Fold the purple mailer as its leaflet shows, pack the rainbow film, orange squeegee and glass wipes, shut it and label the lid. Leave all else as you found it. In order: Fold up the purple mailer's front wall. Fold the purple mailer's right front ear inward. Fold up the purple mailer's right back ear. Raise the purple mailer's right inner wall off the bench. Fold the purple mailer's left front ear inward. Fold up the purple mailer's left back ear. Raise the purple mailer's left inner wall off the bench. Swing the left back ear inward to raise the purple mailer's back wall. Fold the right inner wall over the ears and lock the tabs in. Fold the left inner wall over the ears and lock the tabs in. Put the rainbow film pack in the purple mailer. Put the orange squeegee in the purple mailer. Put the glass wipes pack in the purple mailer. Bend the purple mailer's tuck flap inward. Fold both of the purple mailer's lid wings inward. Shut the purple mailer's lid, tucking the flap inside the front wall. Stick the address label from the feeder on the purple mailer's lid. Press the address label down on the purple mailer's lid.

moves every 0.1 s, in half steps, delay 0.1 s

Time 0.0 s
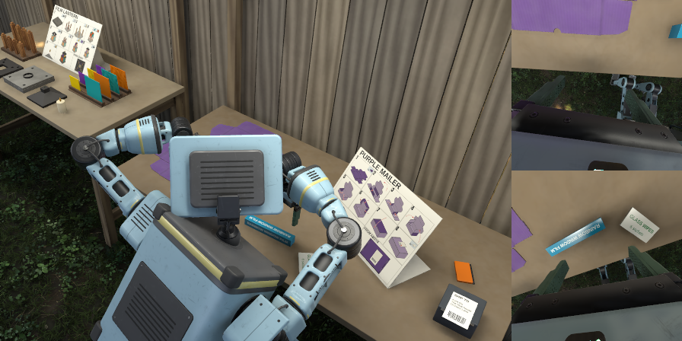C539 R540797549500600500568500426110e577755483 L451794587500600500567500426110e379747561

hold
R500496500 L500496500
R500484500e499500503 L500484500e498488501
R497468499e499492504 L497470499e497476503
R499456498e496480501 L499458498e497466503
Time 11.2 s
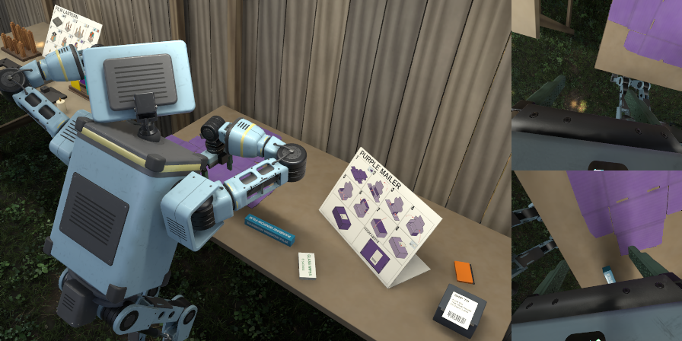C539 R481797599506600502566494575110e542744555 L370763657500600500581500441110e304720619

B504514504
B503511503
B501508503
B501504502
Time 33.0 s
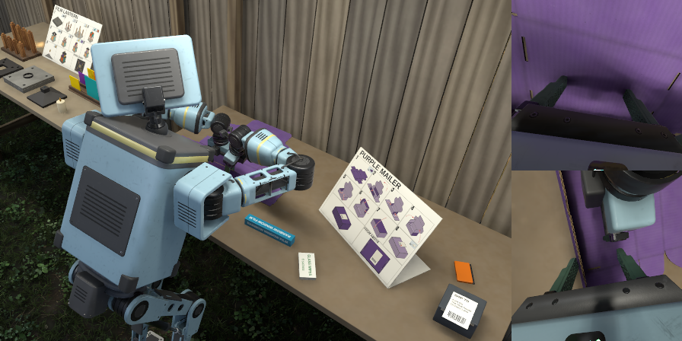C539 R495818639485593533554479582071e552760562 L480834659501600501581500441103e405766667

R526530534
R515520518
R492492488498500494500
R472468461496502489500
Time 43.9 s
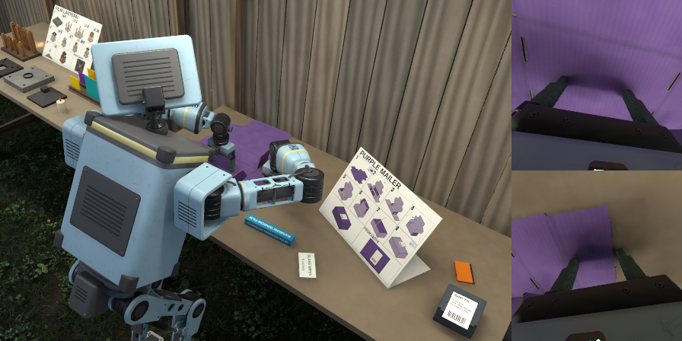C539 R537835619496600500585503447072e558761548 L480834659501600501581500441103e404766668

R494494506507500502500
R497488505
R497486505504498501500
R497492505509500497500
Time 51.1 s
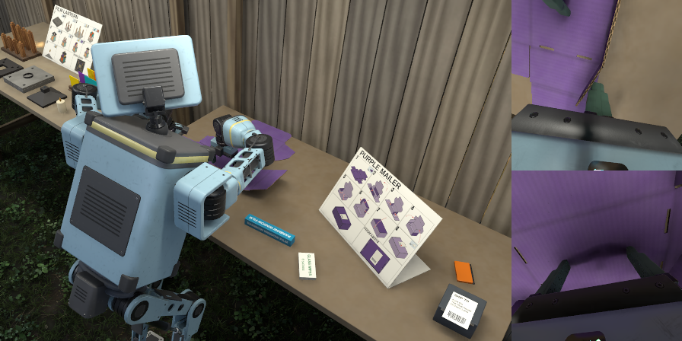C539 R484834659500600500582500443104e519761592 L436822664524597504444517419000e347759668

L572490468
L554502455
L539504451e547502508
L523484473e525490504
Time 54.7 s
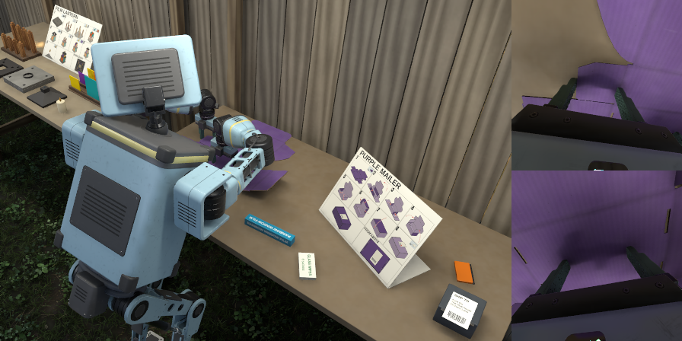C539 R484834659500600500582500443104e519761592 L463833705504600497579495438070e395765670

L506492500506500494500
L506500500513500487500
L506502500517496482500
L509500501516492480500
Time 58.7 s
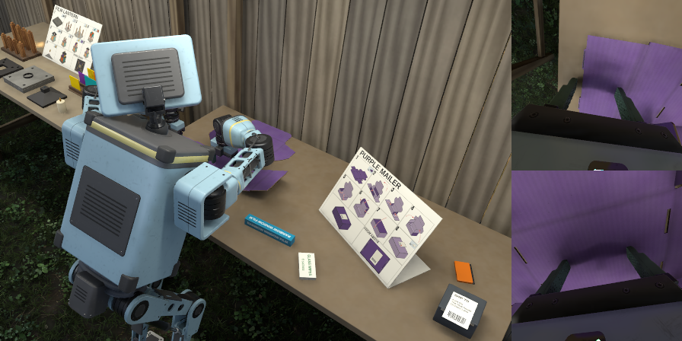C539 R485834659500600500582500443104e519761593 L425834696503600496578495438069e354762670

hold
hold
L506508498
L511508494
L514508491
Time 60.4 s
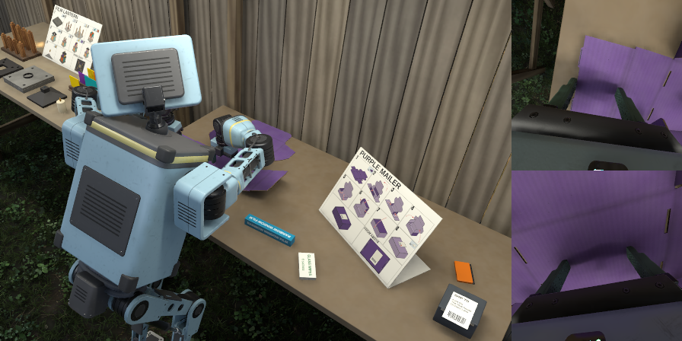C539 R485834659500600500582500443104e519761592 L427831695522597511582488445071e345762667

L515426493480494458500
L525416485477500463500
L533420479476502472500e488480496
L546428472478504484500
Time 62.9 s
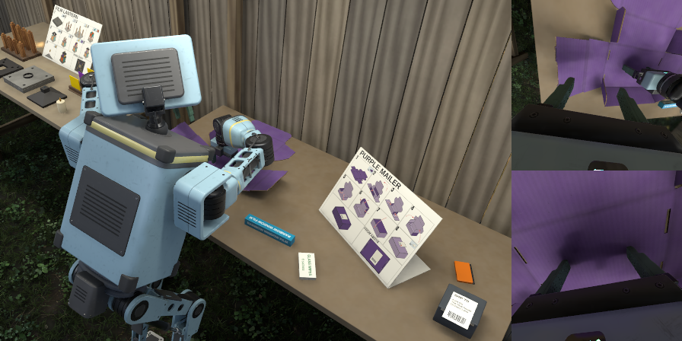C539 R485834659501600500582500443104e519761592 L441794688521596484570474434086e358749671

L533512510511558503500
L533512510512558504500
L533512510512558504500
L533512510511558503500e549494503
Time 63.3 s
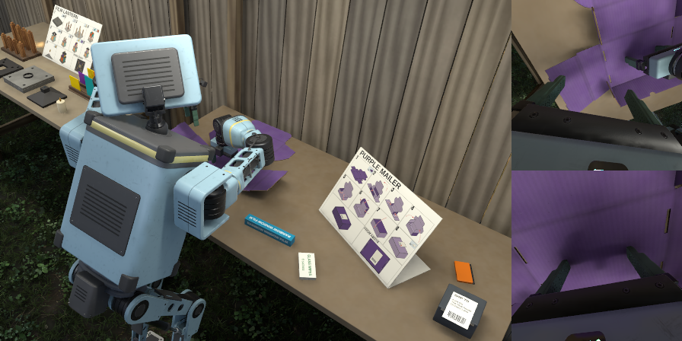C539 R485834659501600500582500443104e519761592 L448797690512598485535482408110e369749673

L533512510511558503500e544496500
L534514514511560503500e548498499
L542522520511560503500
L551534527511558503500
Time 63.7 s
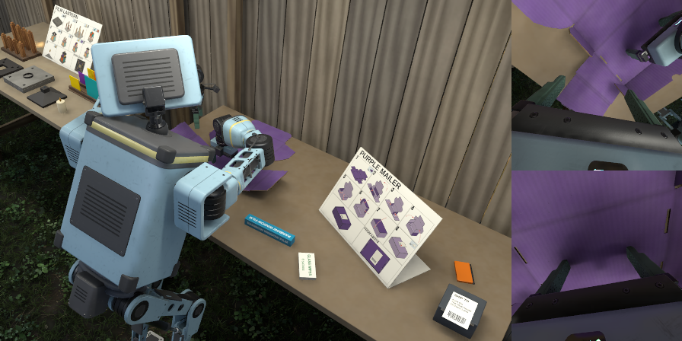C539 R485834659501600501582500443104e519761592 L455799692504599490492490401110e380749673

L558546535511556503500
L559558539511554503500
L543568528509540501500
L524574515506522500500
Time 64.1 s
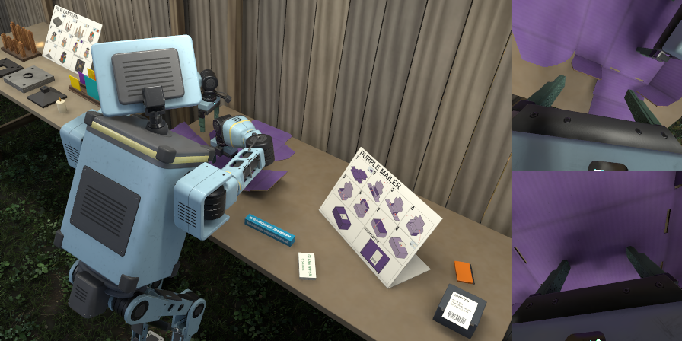C539 R485834659501600501582500443104e519761592 L467808699500600497451498413110e396753671

L506566506e508524497
L499548498502502499500
L492526490
L485510480
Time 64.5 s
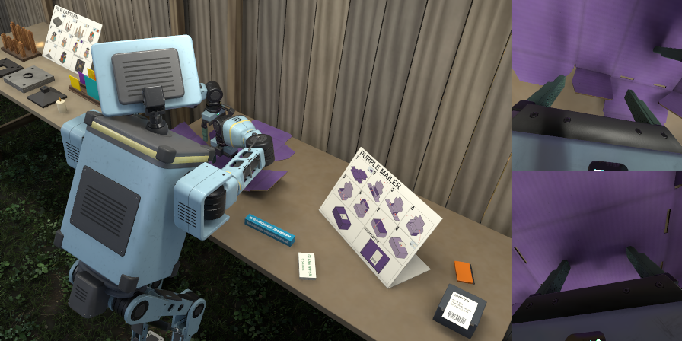C539 R485834659501600501582500443104e519761592 L469821700500600500443500418110e399758670

L480484473498500501500
L477464468
L472462461493502504500
L467468456488504508500
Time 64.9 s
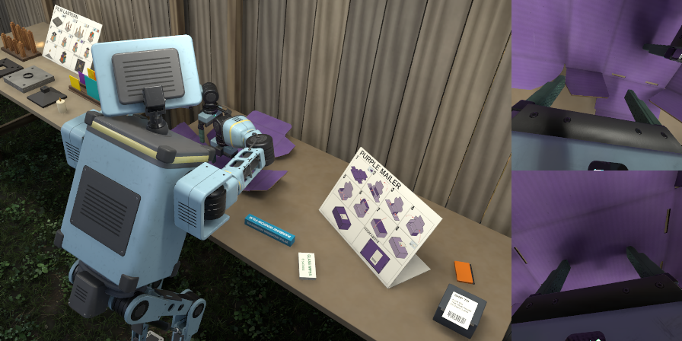C539 R484834658500600500582500443104e519761592 L466818695500600501443501418110e393757672

L463474451483506512500
L460484448482506515500e480488503
L459494446480506515500e486492503
L460504448480506515500
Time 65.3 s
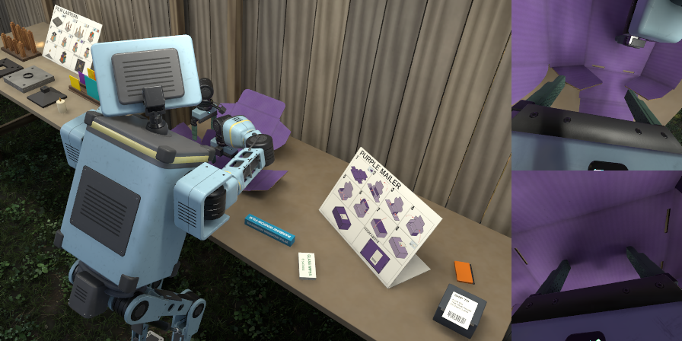C539 R484834658500600500582500443104e519761592 L459810685495600494440492420110e387753673

L467512458484504514500
L477518470
L485522482500504500500
L494528494508506491500
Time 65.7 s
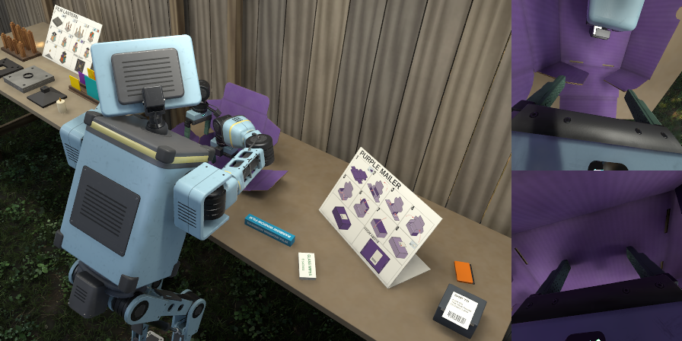C539 R484834658501600500582500443104e519761592 L452810676488598486439482423109e383753673

L505526503508504491500
L516526510505502496483
L524526509505498496500
L527528504504494494472
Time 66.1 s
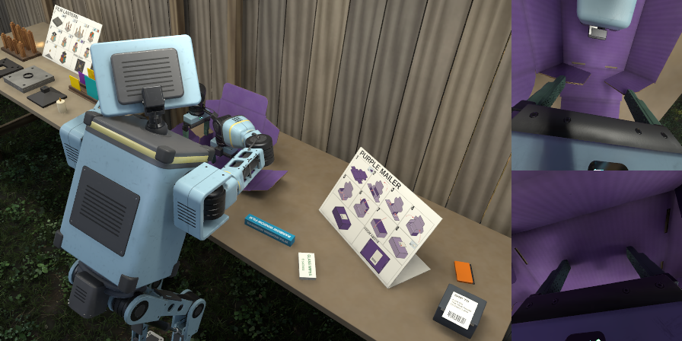C539 R484834658501600501582500443104e519761592 L453811676496600496436494423103e379754673

L525526498503490497500
L522520495502486499497
L513520496500490500500
hold
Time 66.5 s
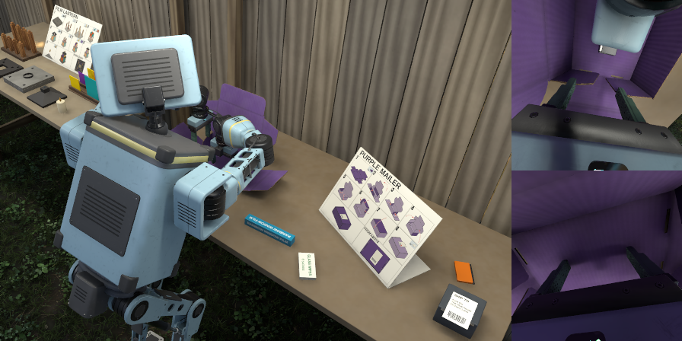C539 R484834658501600501582500443104e519761592 L458813676500600501442501419073e382754673

hold
hold
R506484494498500501488
R513440487498500501460 L499518503
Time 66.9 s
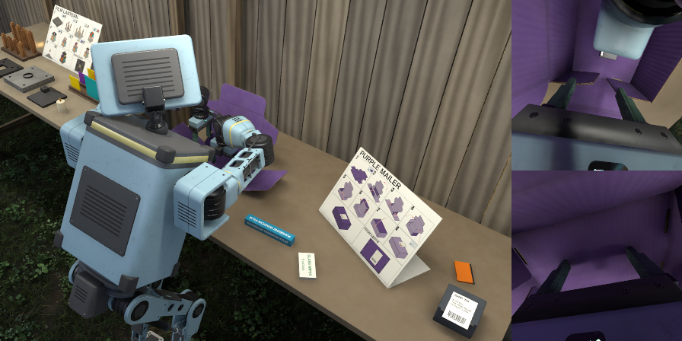C539 R484834658501600500582500443104e519761592 L459813676501600502443502418073e382754673

R522402484501500502460e539440479
R530394475501500502460e544434473
R538402468501500502460e551444462
R549418463501500504460e558454451
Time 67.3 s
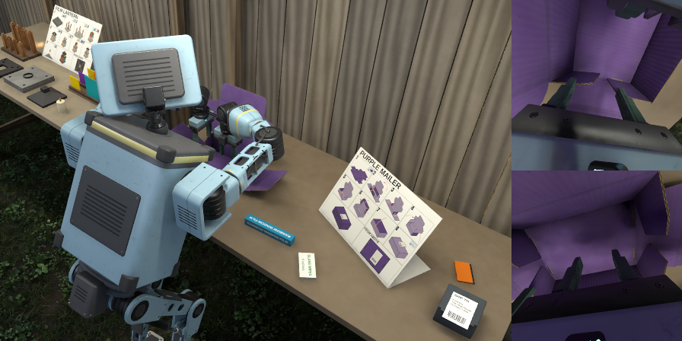C539 R490814653500600501582501443047e526751588 L459813676501600502443502418073e382754673

R567444455503500509460e572470436 Le502500499
R580466448506500513500
R589480443509500514500
R592486440509500516500
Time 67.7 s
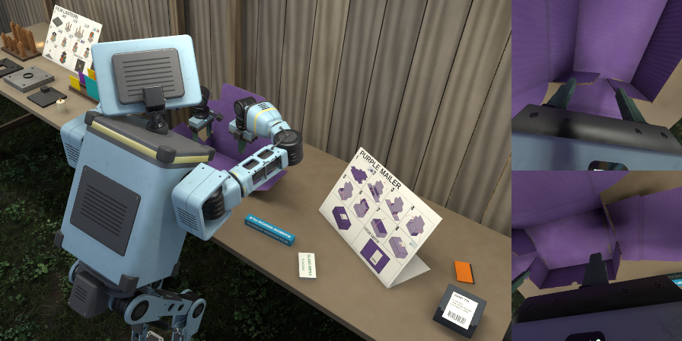C539 R505802643493600505582509443000e542744574 L459813676501600502443502418073e382753673

R592496440509500516500e567514396
R592506440509500514500e554512396
R592516440506500513500
R591522443506498513500
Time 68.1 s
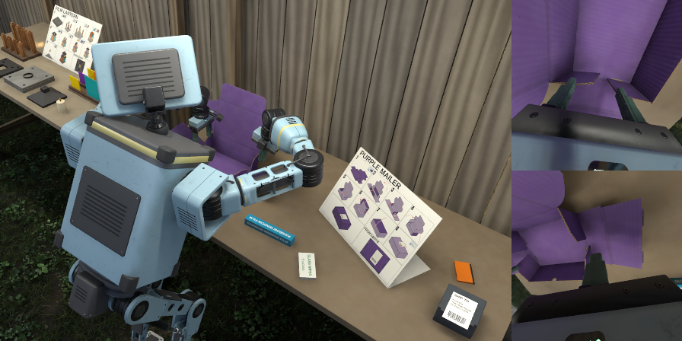C539 R525801629482598513580522445000e557747552 L459813676501600502443502418073e382754673

R588536441506498511500
R584540447505500509500
R568556456504500507500
R549568469505500509500e505528458
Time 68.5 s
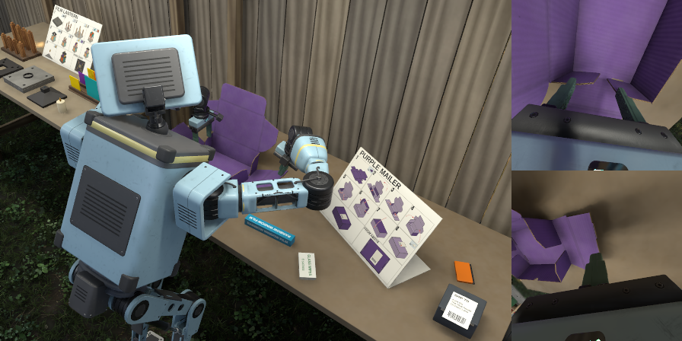C539 R543809616474595517579531446000e563753532 L459813676501600502443502418073e382753673

R525570487508502512500e502530474
R501562502511502513500e500530487
R477540518511500515500
R459514530510500518500
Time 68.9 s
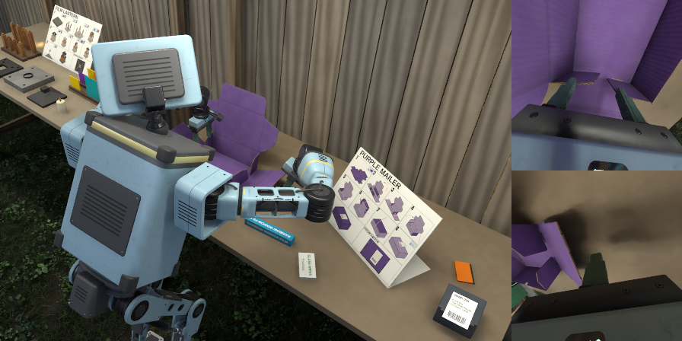C539 R547823614466591523575541449000e563760525 L459813676501600502443502418073e382753673

R451482537512500517500
R449458536513500519500
R451446535513500521500
R451448535513500521500
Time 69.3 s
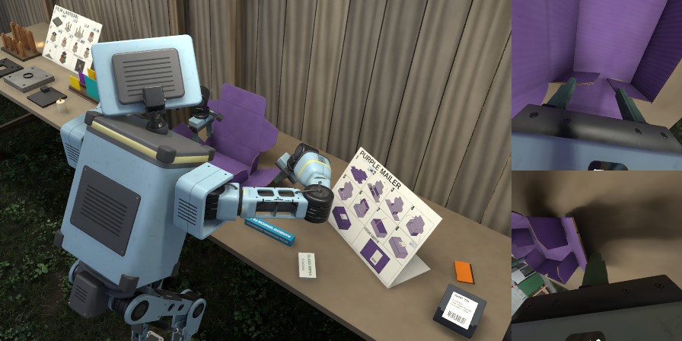C539 R536818621454583531568556453000e563763527 L459813676501600502443502418073e382753673

R449454536513500521500e499498515 L496524499499498503500
R447464537513500521510 L497528499501498502490
R447480537513500519509 L497532497500498500500
R449494536509500516527 L497532499502498499488
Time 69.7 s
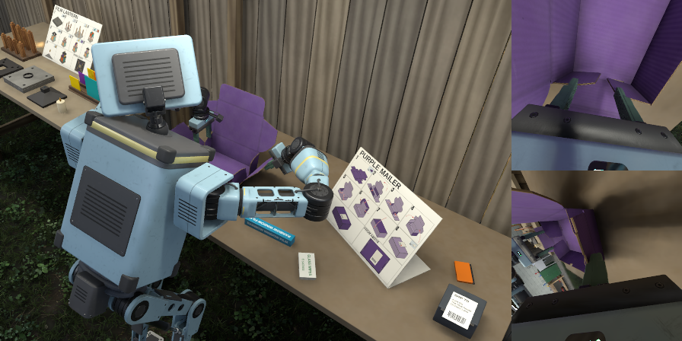C539 R526807628442571540559570460000e562763530 L460814676502600504443504418062e382754673

R450506533506498511500 L496530501
R452516533504498505540 L497526503499500503500
R449524538502500499540
R445528544500500494540e489500548
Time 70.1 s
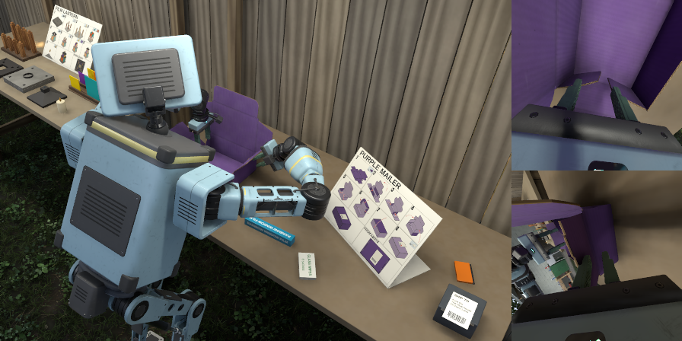C539 R516808635438565543554576464028e561767535 L460814676504600506444507418054e381754673

R451526544497500480534
R463526540492502465521
R473526534489504453500
R482528529486506444500
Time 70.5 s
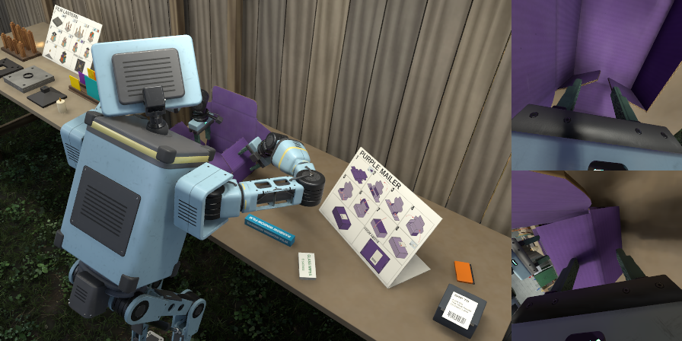C539 R506813643451577541567563461069e558763547 L460815676504600506444507418054e381754673

R490530522484510440500
R497528518486512439500
R508530510486514439500e445448582
R514532504487516441491
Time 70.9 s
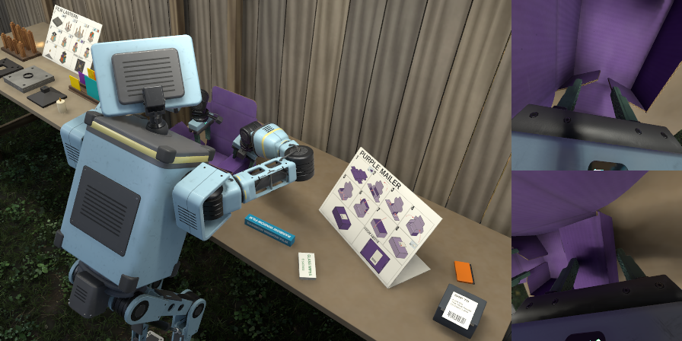C539 R504818647491593534583526451070e551751563 L460815676504600506444507418054e381754673

R522540497487516447500
R527546491490514457477
R524540490493510473500
R516530492496506487482
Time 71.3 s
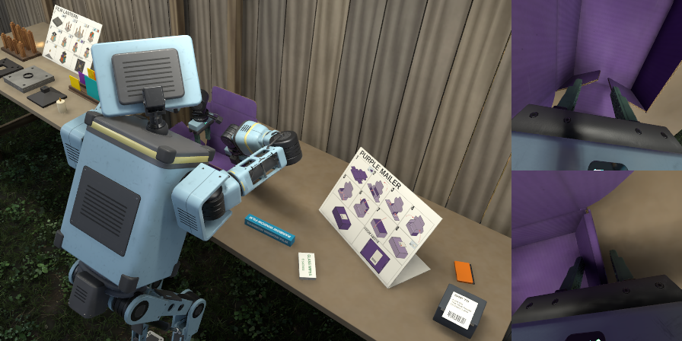C539 R508826646527593526581493441044e540746577 L460815676504600506444507418053e381754673

R511518496499500498500
R515512495499498504475
R517512494503498508500
R518512496502498506500
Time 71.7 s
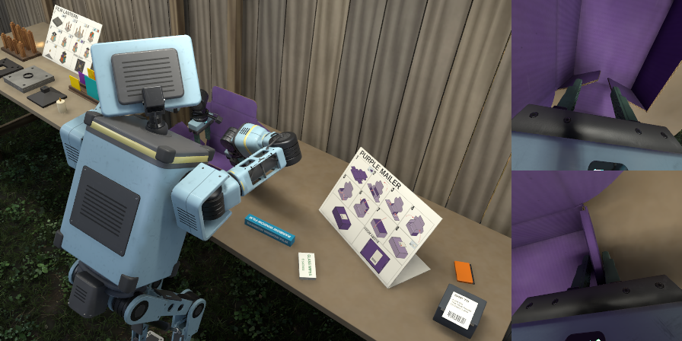C539 R509828646526592528581495442015e540748577 L460815676504600506444507418054e381754673

R514510497499498504500
R516510497499498504500
hold
R514508497498502501497
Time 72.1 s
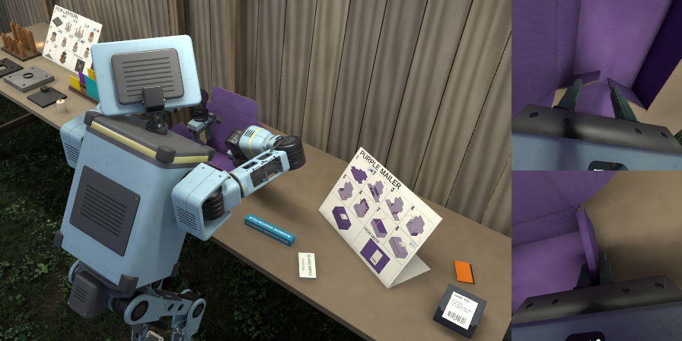C539 R509828646521592532583500444010e543749573 L460815676504600506443507418053e381754673

R512508498
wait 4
R512518498e500502500
R510526499
R508536499
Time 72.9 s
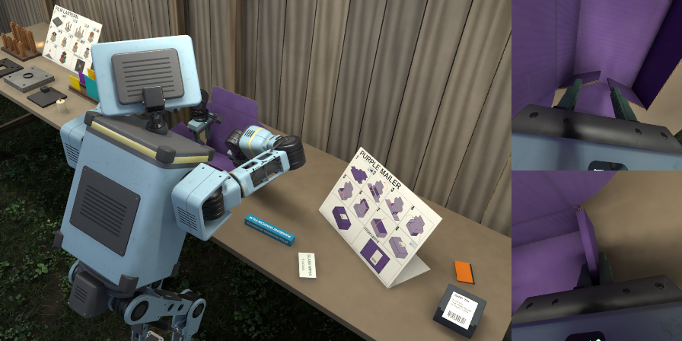C539 R509828646521592532583500444009e543748574 L460815675504600506443507418054e381754673

R506542500
R506548500498502501507
R505548503
R505536503
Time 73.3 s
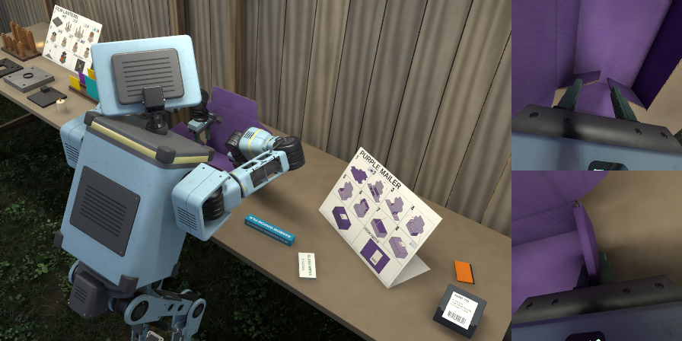C539 R509831646521593531583500444010e543750574 L460815675504600506444507418053e381754673

hold
hold
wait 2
R506526504500502500510 L491490505494492502497
R506520504500502500503 L484462509492482503460
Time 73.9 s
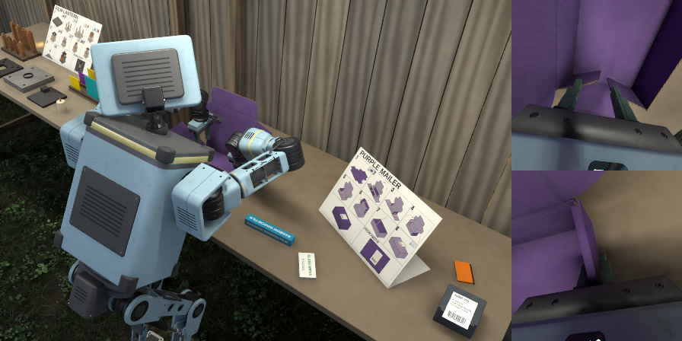C539 R509831645521593531583500444010e543751574 L460815675504600506444507418053e381755673

R506518504 L479454513489466499460
L473464515487452498463
L468476517485444499500e464488499
L464478518484442497500
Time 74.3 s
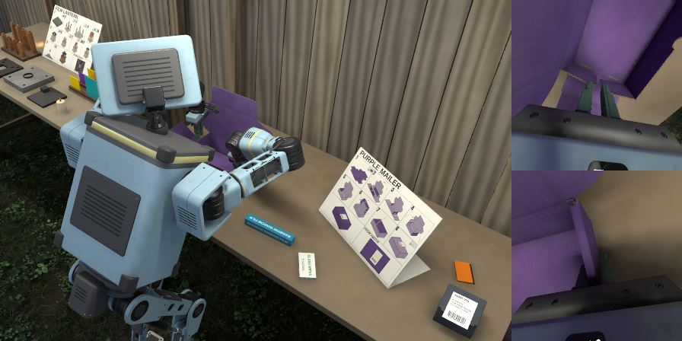C539 R509831646520593530583500444013e543751574 L455807677504600499465501406008e376752673

L464478518484442497500
L464482518484442497500
L463484523485442499500
L458488527485442499500
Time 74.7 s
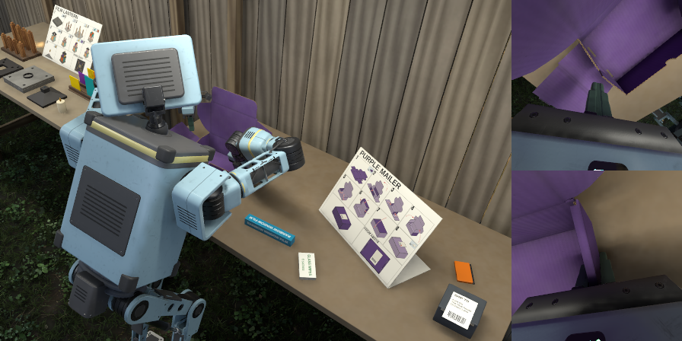C539 R509831646520593530583500444013e542751574 L446802681508599490508490401000e367751673

L446498535486442496500e439498489
L436510542486442496500
L430514549484442497500
L427518552484444497500
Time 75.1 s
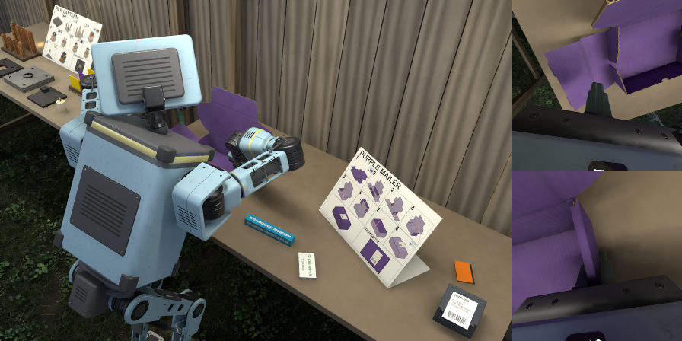C539 R509831646520593530583500444013e542750574 L435800688516598485550479416000e354751670

L427526552487450498500
L432538550489460499500
L444554542491476497500
L459566530493488492500e478516490
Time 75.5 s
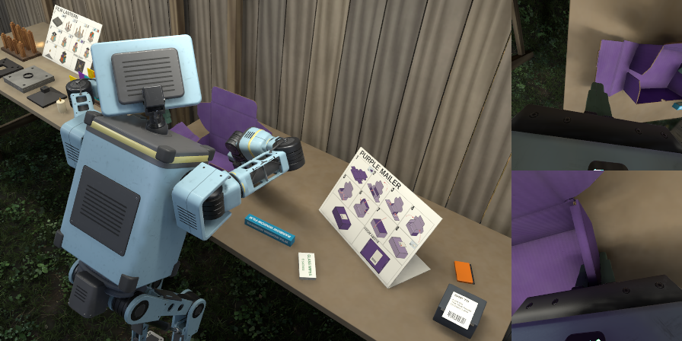C539 R509831646520593530583500444013e542751574 L419806699524595483576470443000e342755666

L482566515492496488500
L504558499491500486500
L527538485489500485500
L544512473488500483500
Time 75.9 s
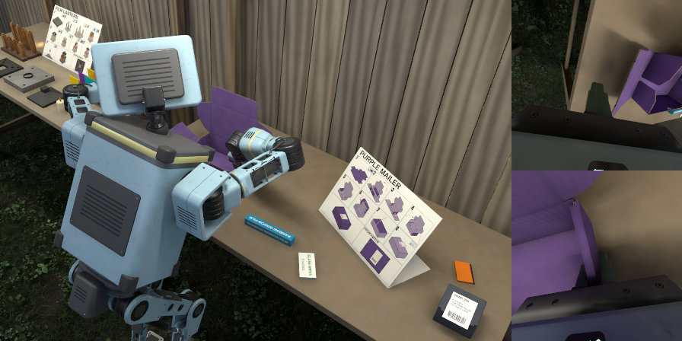C539 R509831646520593530583500444013e543751574 L414819702533592478576460449000e338759664

L553482468488500483500
L554462467487500481500
L554452467487500479500
L554454465484500478510
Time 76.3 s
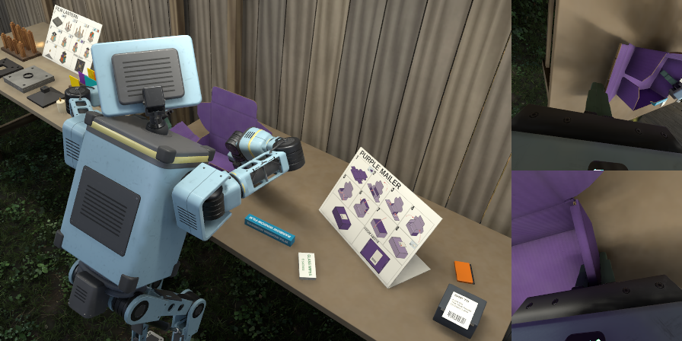C539 R509831646520593530583500444013e543751574 L424816695545584470570446453000e340761665

L556460465484500478506e508500504
L554470467484500478510e510500505
L553488468488502483500
L549504469492502488528
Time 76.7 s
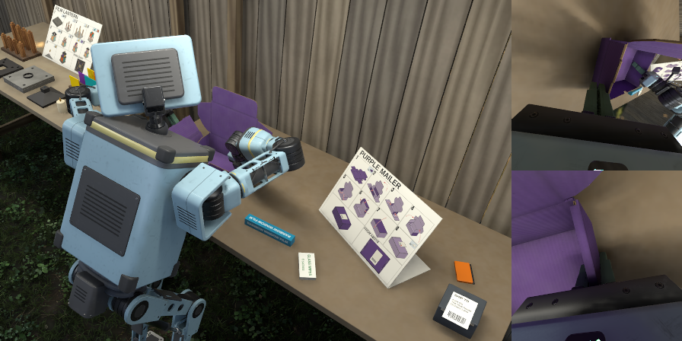C539 R509831646520593530583500444013e543751574 L435806688558571461559430461002e341761665

L549514469495500491500
L549516471496500495530
L551516470502500499500
L558520470509500503525
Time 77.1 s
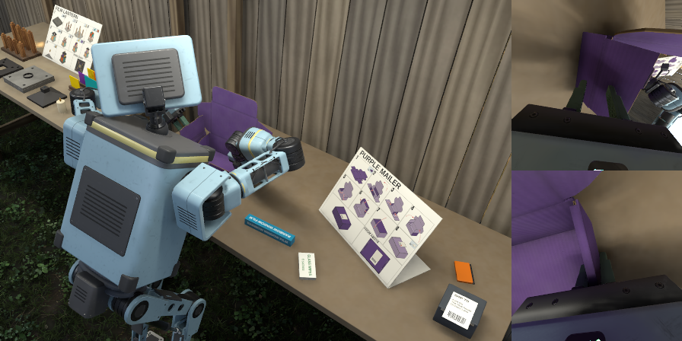C539 R509831646520593530583500443013e543751574 L445807681563565458554424464044e344764667

L553526476521498512500
L549526482532498521503
L540524489541496529500e552460518
L532524496547494533500
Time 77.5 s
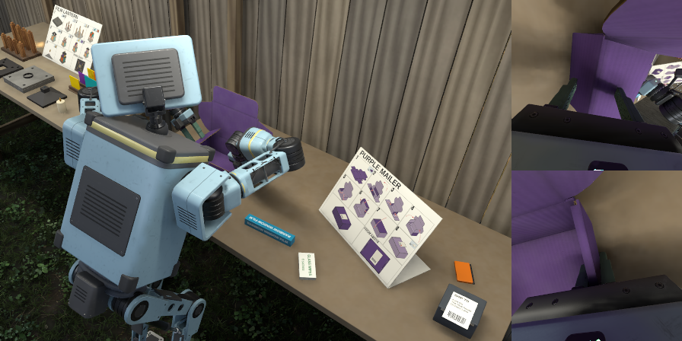C539 R509831646520593530583500444013e543751574 L456812675557576468560435454069e352763669

L522524503549490534500
L515526506549488534500
L505526509549486534500
L497530511547484533491
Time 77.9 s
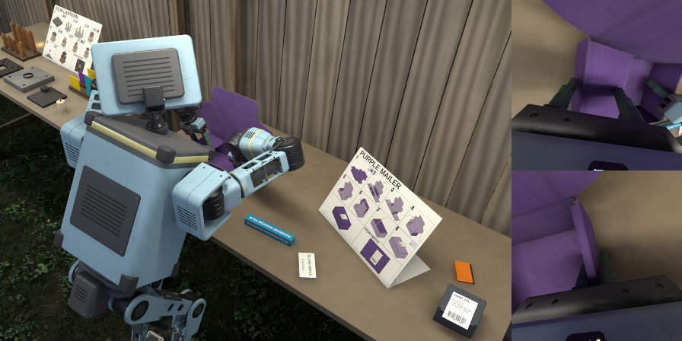C539 R509831646520593530582500443013e542751574 L461817675537593502576471441070e365754673

L490538516541486529500e562488503
L484544520533488523477e551498500
L483540518520492515500
L487530513509496508481
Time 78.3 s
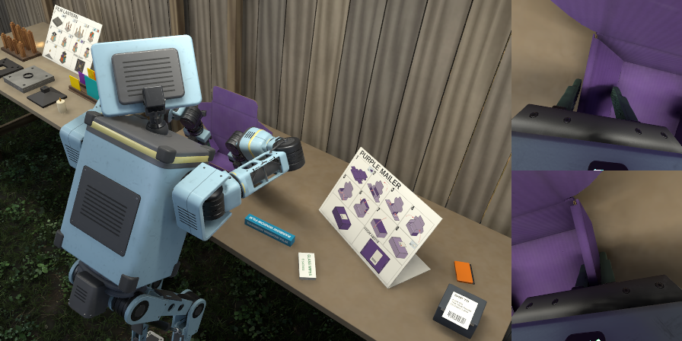C539 R509831646520593530582500443013e542751574 L459825677515593533584506446048e378752673

L492518509501500502500
L497510505496502495490
L496510508494502494490
L497510509494502496490
